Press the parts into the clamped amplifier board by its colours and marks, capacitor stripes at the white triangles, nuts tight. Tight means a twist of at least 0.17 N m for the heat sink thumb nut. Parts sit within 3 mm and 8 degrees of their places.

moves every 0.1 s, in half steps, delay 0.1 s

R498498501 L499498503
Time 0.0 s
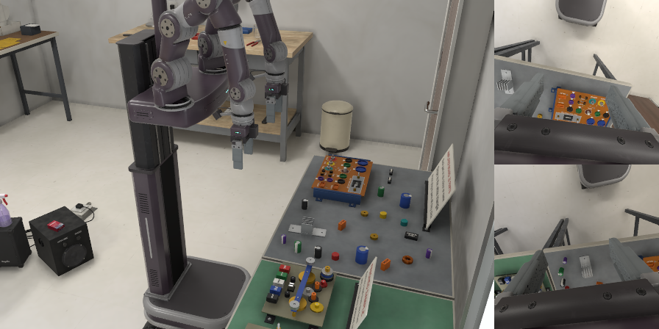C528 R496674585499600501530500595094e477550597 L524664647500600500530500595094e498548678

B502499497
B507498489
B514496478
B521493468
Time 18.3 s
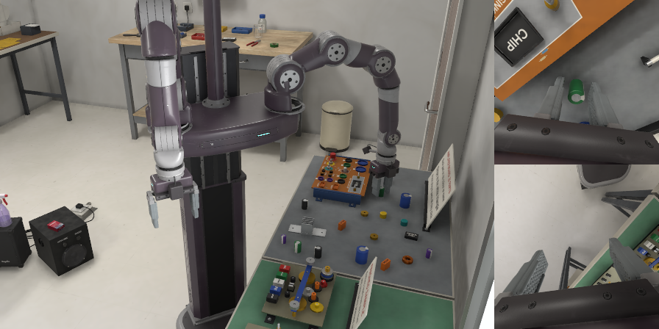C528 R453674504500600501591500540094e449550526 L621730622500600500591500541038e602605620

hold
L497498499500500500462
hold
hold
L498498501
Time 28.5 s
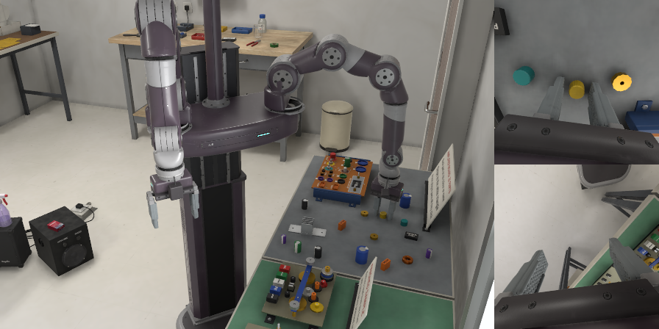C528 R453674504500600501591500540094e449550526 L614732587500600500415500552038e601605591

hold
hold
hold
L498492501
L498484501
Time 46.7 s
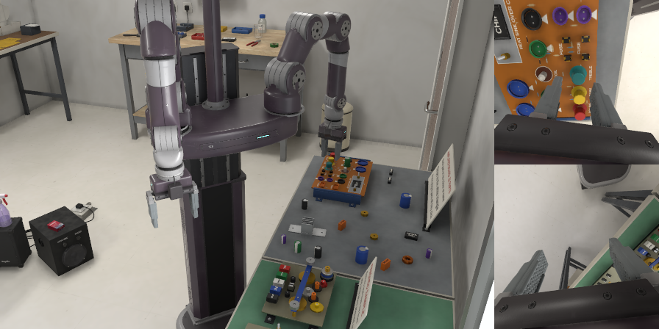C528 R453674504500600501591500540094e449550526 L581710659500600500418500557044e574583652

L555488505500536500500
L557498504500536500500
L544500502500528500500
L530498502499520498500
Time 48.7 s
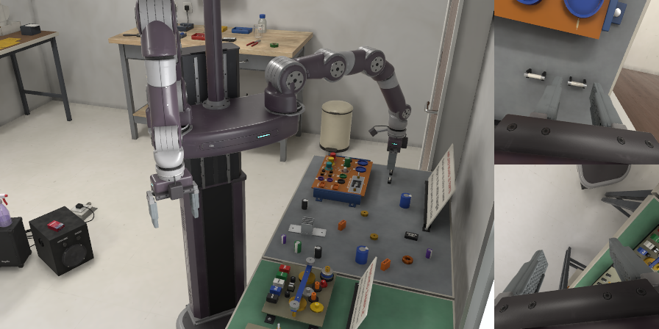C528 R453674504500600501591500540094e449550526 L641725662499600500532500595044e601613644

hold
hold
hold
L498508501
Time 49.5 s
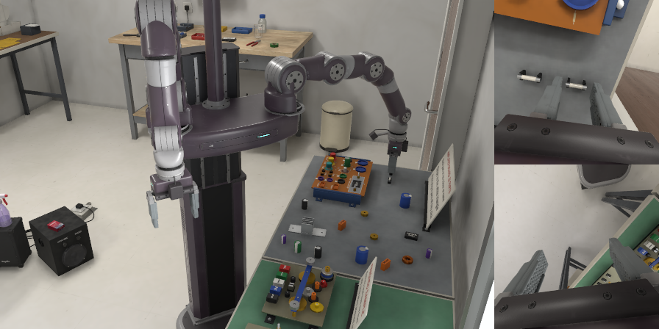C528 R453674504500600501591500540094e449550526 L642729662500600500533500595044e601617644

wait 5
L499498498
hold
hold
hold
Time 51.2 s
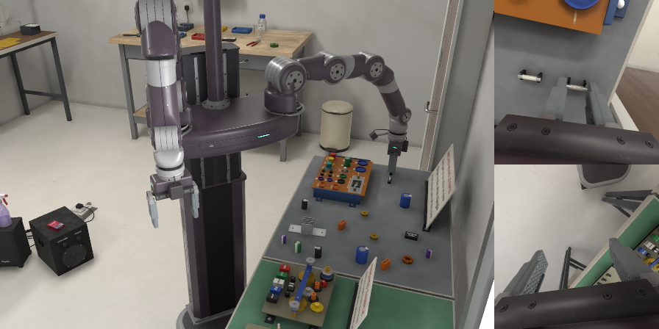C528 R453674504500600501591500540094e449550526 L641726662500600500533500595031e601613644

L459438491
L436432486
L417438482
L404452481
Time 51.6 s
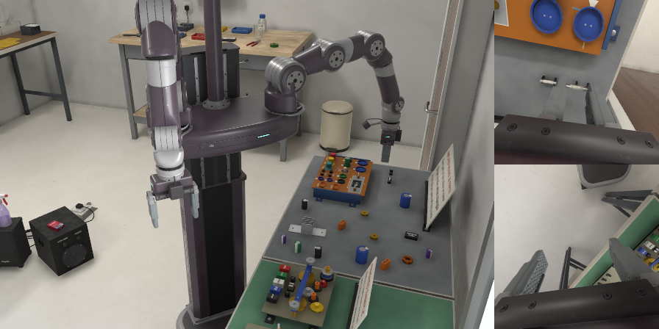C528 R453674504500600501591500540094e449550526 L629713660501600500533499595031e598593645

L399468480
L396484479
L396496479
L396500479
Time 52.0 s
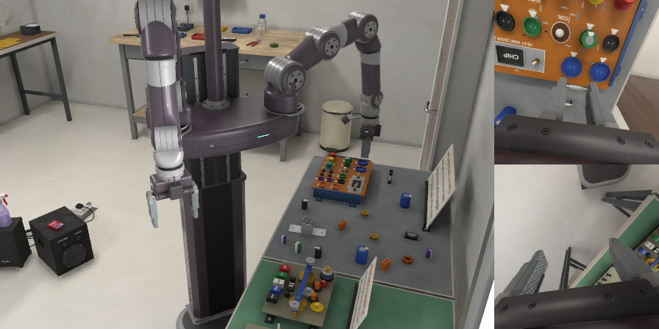C528 R453674504500600501591500540094e449550526 L607708656501600500533500595031e591583647

L398498478
L398498478
L402498480
L409500480
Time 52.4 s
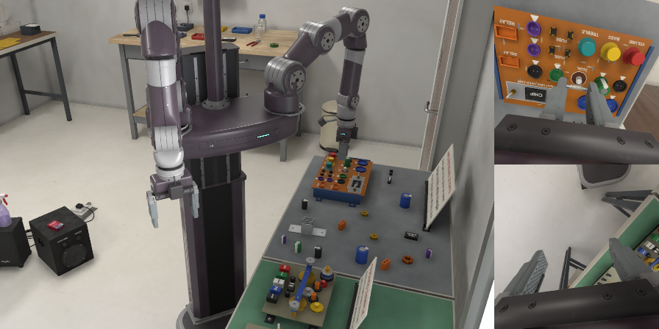C528 R453674504500600501591500540094e449550526 L585708652501600500533500595031e585580653

L424506482
L445514488
L465524494
L483532496
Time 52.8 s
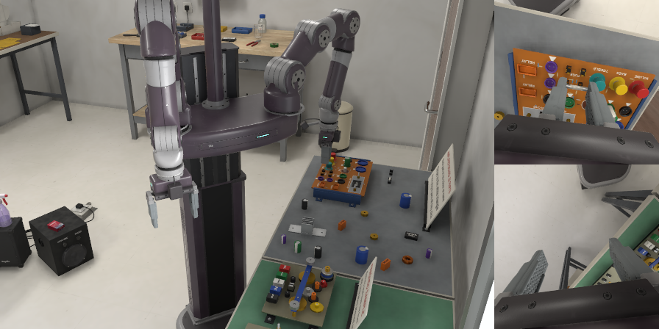C528 R453674504500600501591500540094e449550526 L572711649500600500533500595031e581585658

L496532498
L500522500
L500512500
hold
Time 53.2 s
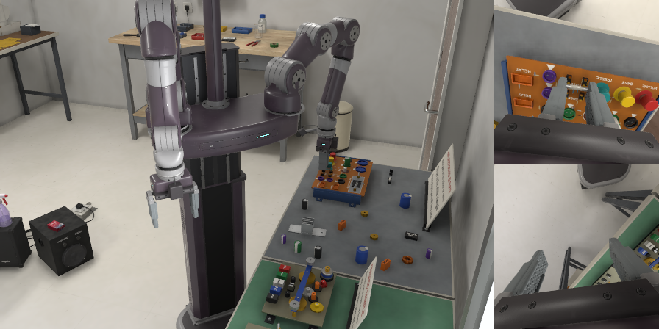C528 R453674504500600501591500540094e449550526 L572717649500600500533500595031e582591660

hold
hold
L497504499
L498512501
L498512501
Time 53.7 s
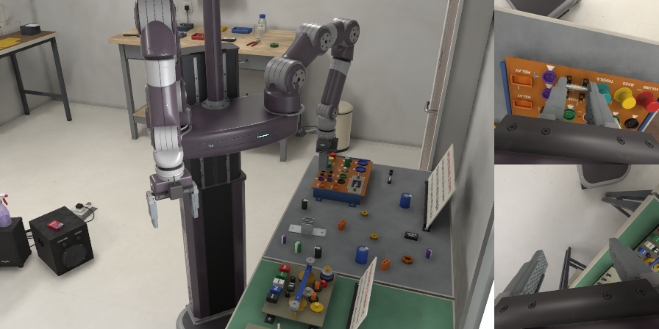C528 R453674504500600501591500540094e449550526 L571718649500600500533500595031e582592660

L499508498
L499504498
L500504500
hold
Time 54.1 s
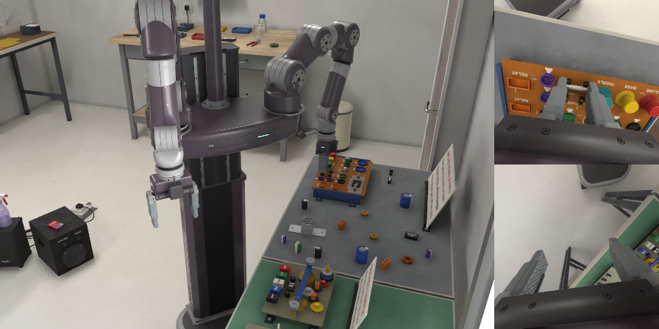C528 R453674504500600501591500540094e449550526 L571720649500600500533500595031e582594660

hold
hold
L500508500
L500512500
L500514500
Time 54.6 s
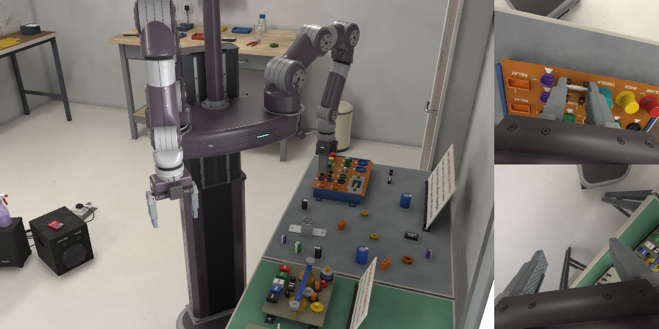C528 R453674504500600501591500540094e449550526 L571720649500600500533500595031e582594660

L500516500
L500514500
hold
L500510500
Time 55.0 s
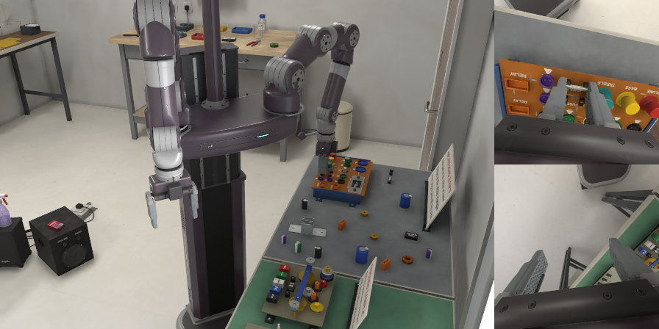C528 R453674504500600501591500540094e449550526 L571720649500600501532499595031e582595660

L500504500
L500502500
hold
hold
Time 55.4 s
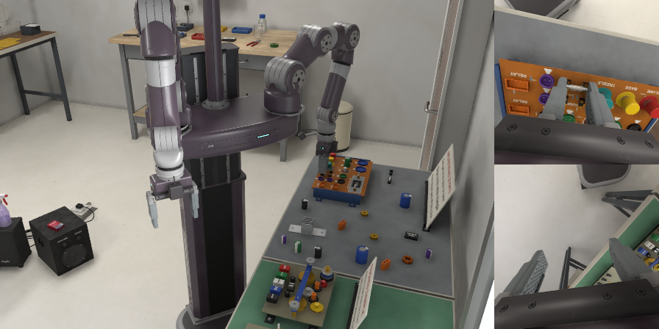C528 R453674504500600501591500540094e449550526 L571720649500600501532499595031e582595660

L500498500500500500500
hold
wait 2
L500498500500500500510
L500498500500500500508
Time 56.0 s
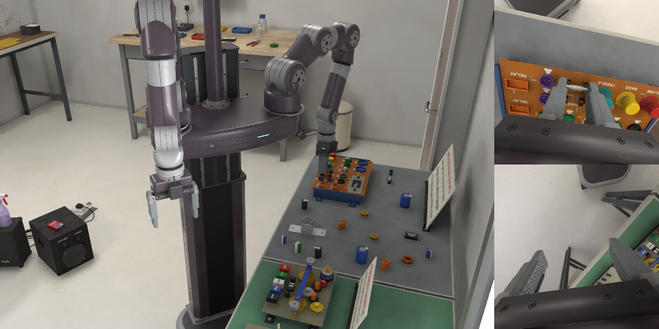C528 R453674504500600501591500540094e449550526 L571720649500600501532499595032e583594660

hold
L497496499
L497488499499502498500
L506474498
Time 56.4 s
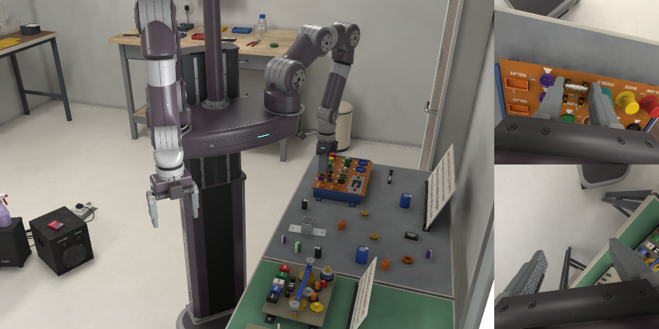C528 R453674504500600501591500540094e449550526 L571720649500600501533500595039e582593660

L515460497
L528456496
L546458497
L563470498
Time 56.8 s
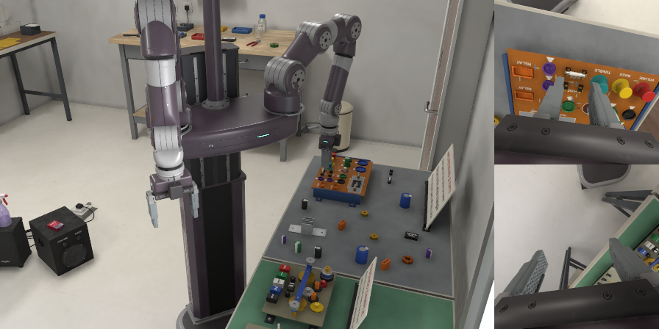C528 R453674504500600501591500540094e449550526 L576711649500600500533499594039e584583654

L576484496
L583494496
L586498497
L587502499
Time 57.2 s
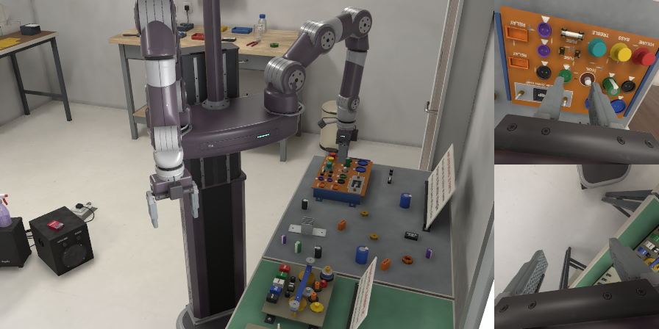C528 R453674504500600501591500540094e449550526 L594709648500600500533500594039e591581645

L584506498
L586516497
L588526496
L586538497
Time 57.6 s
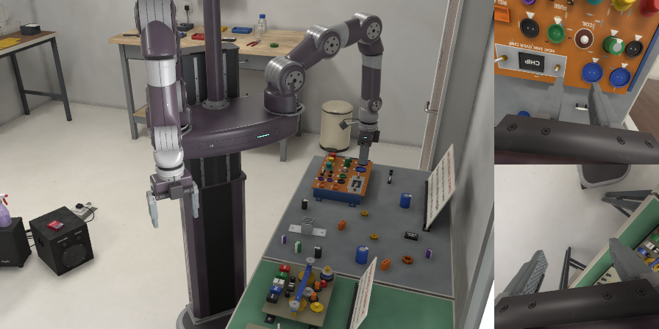C528 R453674504500600501591500540094e449550526 L613711647500600500533500594039e597587639

L582548497
L570546498
L558538498
L539528498501498497500
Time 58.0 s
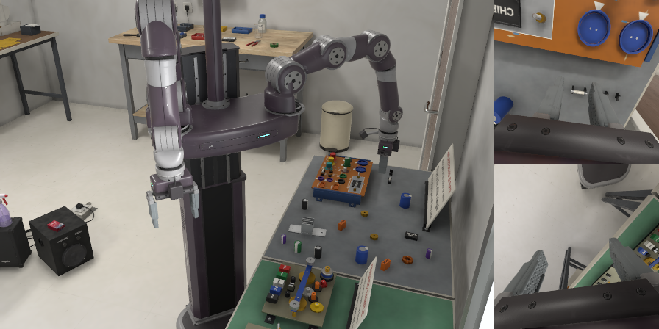C528 R453674504500600501591500540094e449550526 L631721646499600500533500594039e603602636

L521516499
L508508502
L501502502
hold
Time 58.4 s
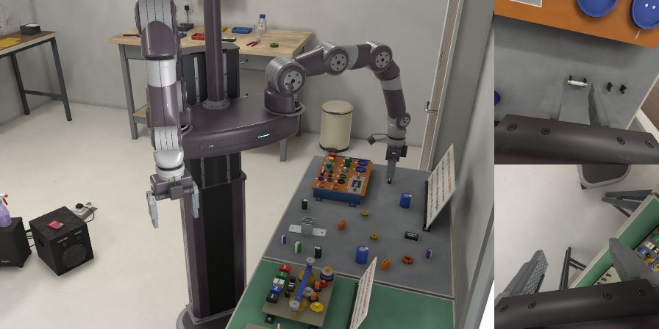C528 R453674504500600501591500540094e449550526 L635725646500600500532500595039e604605635

hold
L500506500500500500505
L500514500
L497518499
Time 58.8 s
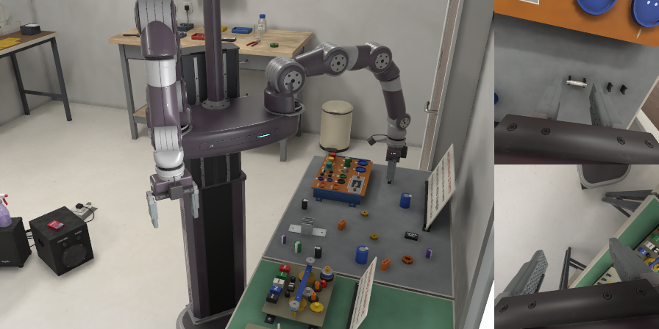C528 R453674504500600501591500540094e449550526 L635727646500600500532500595044e604607635

L498514501
L498508501
hold
hold
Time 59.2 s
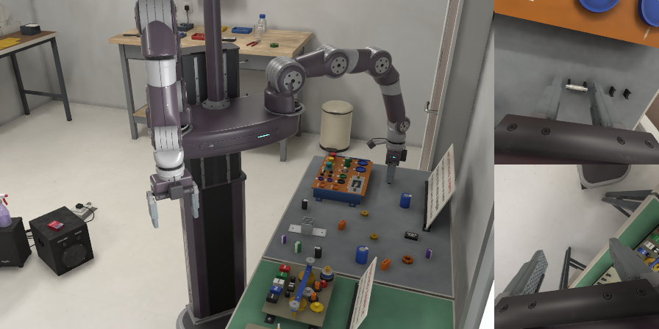C528 R453674504500600501591500540094e449550526 L636729646500600500532500595044e604610635

L497498499500502500460
L497498499500502500460
L500498500500500500465
hold
L497496499
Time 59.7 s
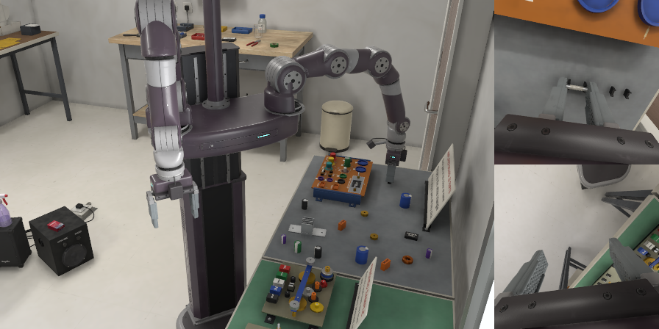C528 R453674504500600501591500540094e449550526 L636729646500600500533500594031e604610635

L497486499
L497472499
L494454502
L488438500
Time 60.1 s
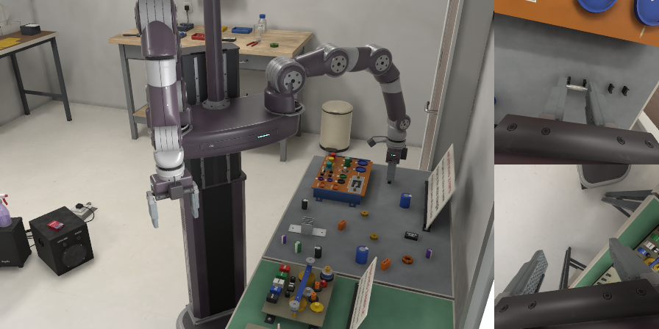C528 R453674504500600501591500540094e449550526 L635725646500600500533500594031e604604635

L471434500
L448442500
L423460499
L404480498
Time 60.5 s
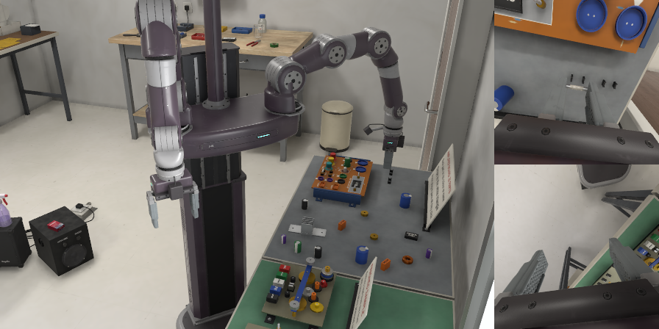C528 R453674504500600501591500540094e449550526 L628712646501600501533499594031e599589636

L393492500
L388498501
L387500499
Re501500502 L389500498e474492538
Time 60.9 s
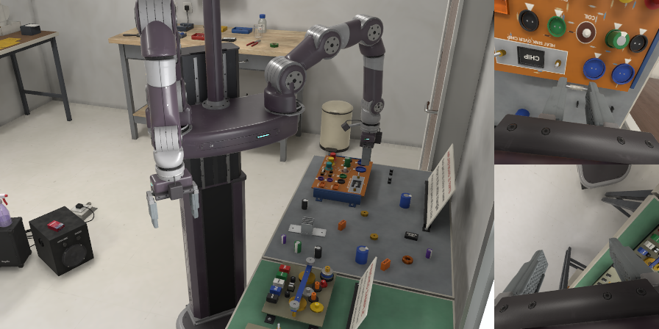C528 R453674504500600501591500540094e449550526 L604711646500600500533499594031e593583642

L397502500
L407506500
L425518498
L450526499500502500500
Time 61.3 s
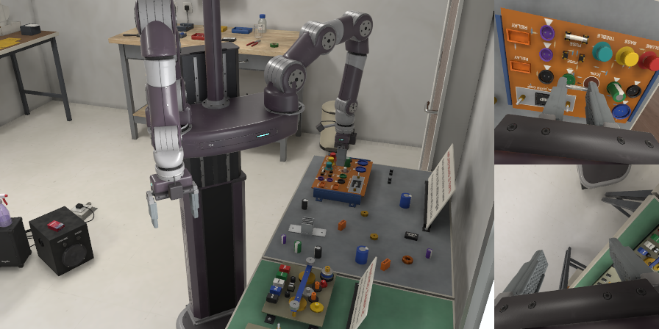C528 R453674504500600501591500540094e449550526 L583712647500600500533500594031e587585651

L476524499
L493518500
L497510499
hold
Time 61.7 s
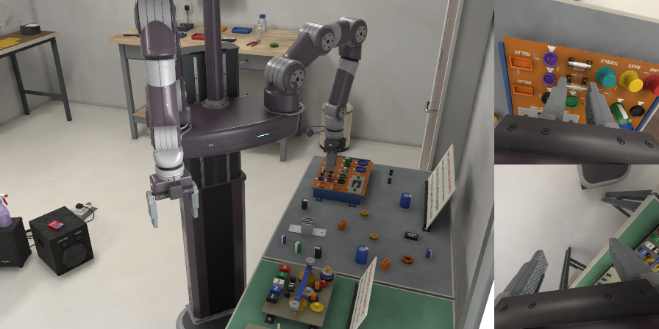C528 R453674504500600501591500540094e449550526 L578717647500600500534500594031e587590654

hold
hold
L500504500
L500510500500498500500
L500510500
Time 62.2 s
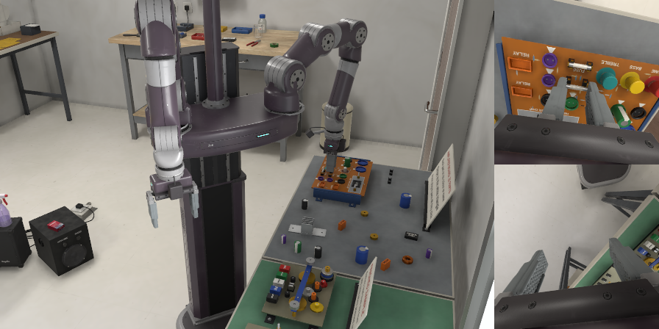C528 R453674504500600501591500540094e449550526 L578718647500600500534500594031e587592654

L500506500
L497504499
L499504498
L499504498
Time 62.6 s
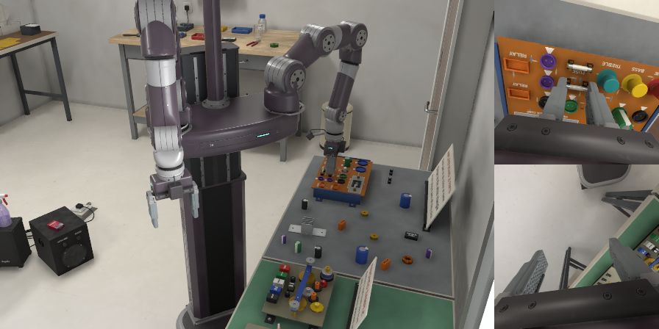C528 R453674504500600501591500540094e449550526 L578720647500600500533500594031e587593654

hold
hold
L499508498
L499512498
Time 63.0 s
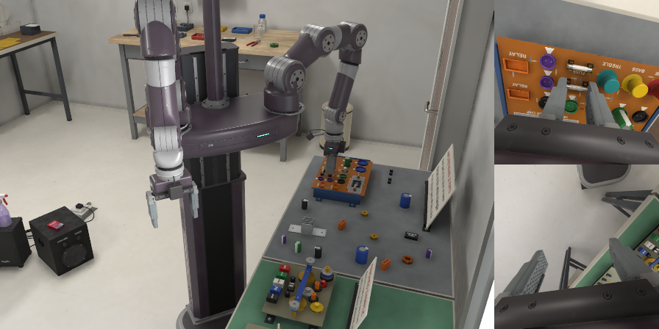C528 R453674504500600501591500540094e449550526 L578720647500600500533500594031e587593654

L499514498
L499516498
hold
hold
L499508498
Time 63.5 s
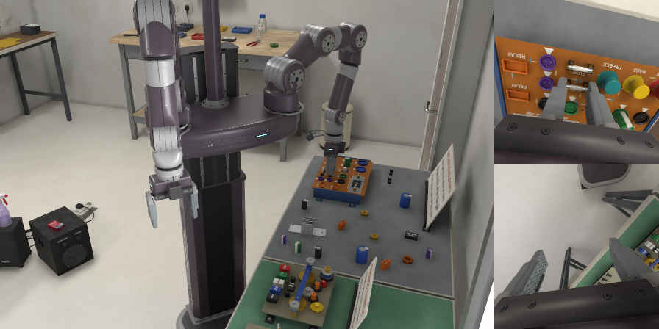C528 R453674504500600501591500540094e449550526 L578720647501600500533500594031e587594655

L499502498
hold
hold
hold
L499498498
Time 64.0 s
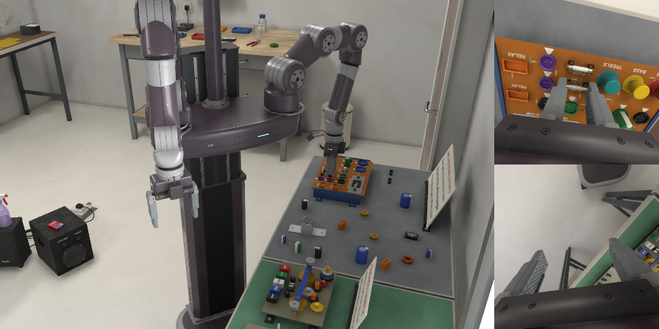C528 R453674504500600501591500540094e449550526 L578720647500600500533500594031e587594654

hold
hold
hold
L499498498500500500510
L499498498500500500508
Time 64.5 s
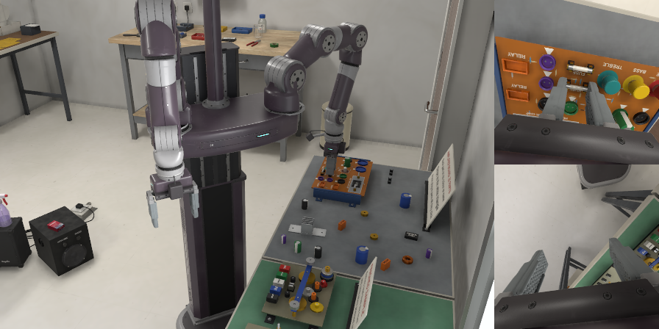C528 R453674504500600501591500540094e449550526 L578720647500600500533500594031e588594654

hold
hold
L498496501
L500488500
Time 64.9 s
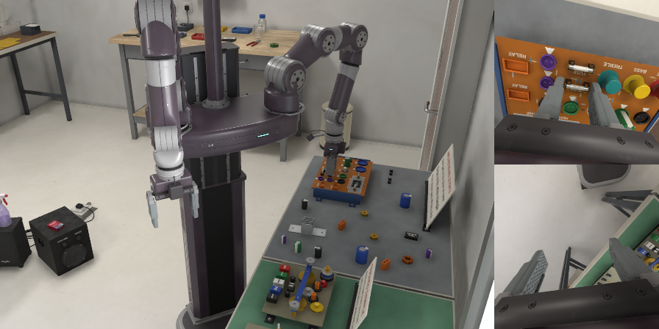C528 R453674504500600501591500540094e449550526 L578720646500600500533500594039e587593654

L504474495500496500500
L516458485500486500500
L534456476500474500500
L553470461500458500500
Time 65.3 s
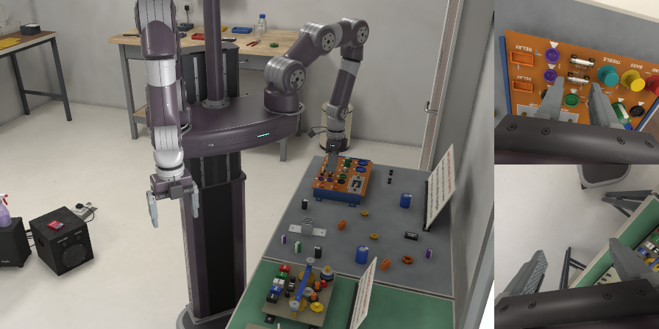C528 R453674504500600501591500540094e449550526 L581714645500600500526500597039e589585648

L570484450500446500500
L580494444500440500500
L585498440499436498500
L587500439499434498500
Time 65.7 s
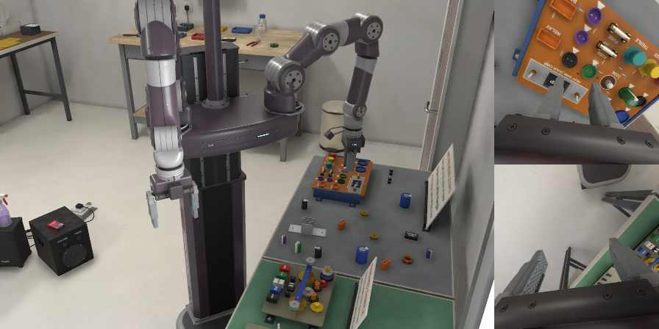C528 R453674504500600501591500540094e449550526 L597711633500600501484499599039e597583631

L585502440499434498500
L585504440499434498500
L591506441500434500500
L592508443500434500500
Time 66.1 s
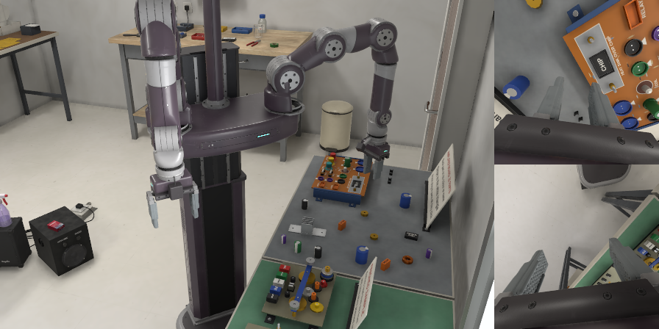C528 R453674504500600501591500540094e449550526 L615712619500600500438500579039e604586617

L585508443499438498500
L573508448499444498500
L558506458499454498500
L539504472499470498500
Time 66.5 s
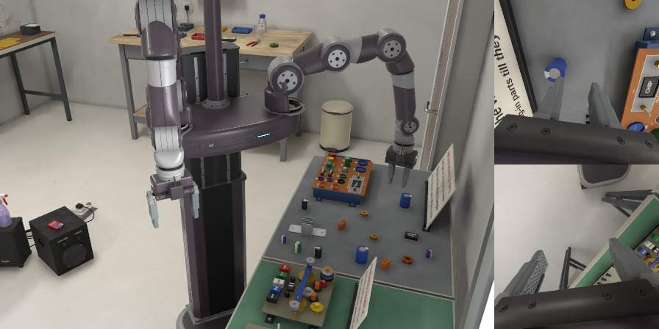C528 R453674504500600501591500540094e449550526 L633714607499600500410499544039e607592607

L522502486499482498500
L508500495
hold
hold
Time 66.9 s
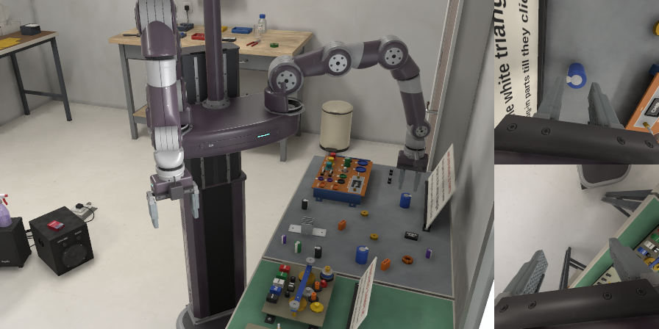C528 R453674504500600501591500540094e449550526 L638715604500600500406500533039e607594606

hold
hold
L497496502
L495498503
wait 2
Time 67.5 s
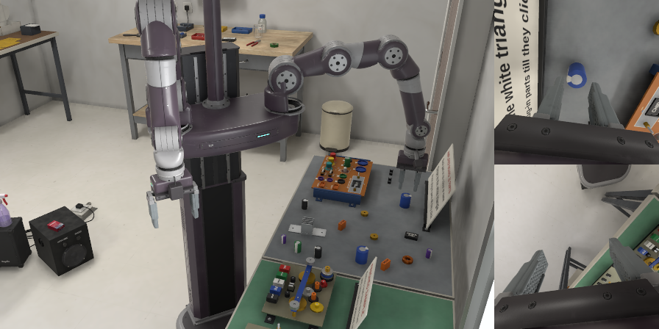C528 R453674504500600501591500540094e449550526 L638715604500600500406500533039e607594606

L498496501
hold
L498498501500500500512
L497500499
L497502499
L497506499
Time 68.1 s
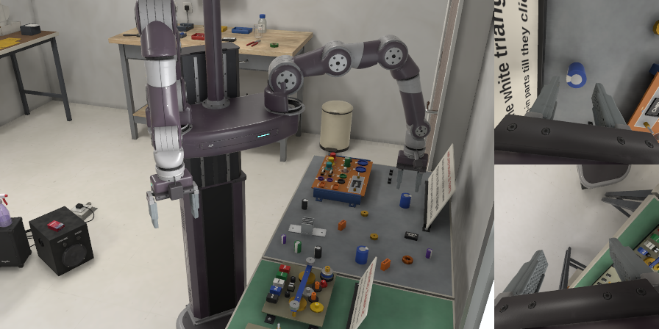C528 R453674504500600501591500540094e449550526 L638715604500600500406500533051e607594606

L498514501
L498528501
L498538501501500497500
L497542499
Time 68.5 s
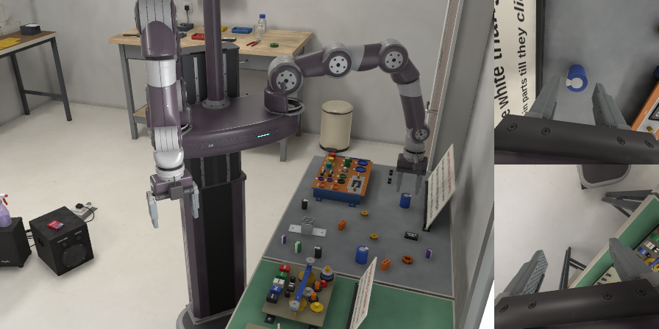C528 R453674504500600501591500540094e449550526 L638720604500600500406500533051e608600606

L496534500
L497520502
L498508501
hold
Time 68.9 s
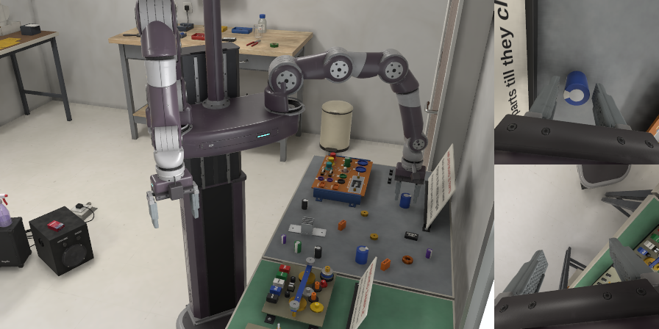C528 R453674504500600501591500540094e449550526 L638727604500600500406500533051e609605606

hold
L498498501500500500460
L498498501500500500460
L498498501500500500461
